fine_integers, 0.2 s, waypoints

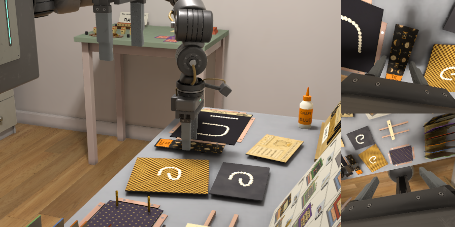R 454 -47 334, 0 0 -100, 0 -100 0, 110. L 457 319 26, 0 0 -100, 8 -100 0, 63. Base. Camera 798 -776 493, -32 89 -33, 94 34 0
45374,-4693,33398,31409,-2,-3,11000,45686,31945,2648,31368,1226,-26,6254,0,0,0

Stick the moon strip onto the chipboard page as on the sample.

45343,-4719,33409,31413,-3,0,11000,45697,31958,2028,31367,1236,2,6254,3,0,-1
